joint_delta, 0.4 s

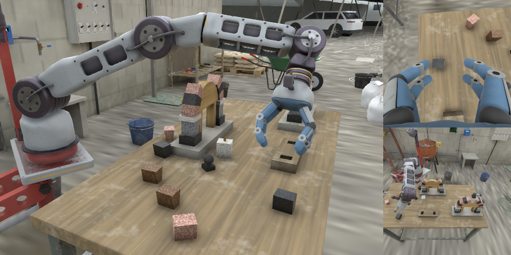R joints 46 60 39 -33 94 -161, 703 -611 144, -52 -24 -82, -43 90 1, 65, tips 18 -41 146, 18 41 146, -18 41 146, -18 -41 146. Torso joints 346. Base. Camera 174 -1028 423, 52 78 -35, 83 -56 0

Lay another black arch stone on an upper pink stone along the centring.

R530568449494467487501t500500500i500500500m500500500r500500500 B500500500
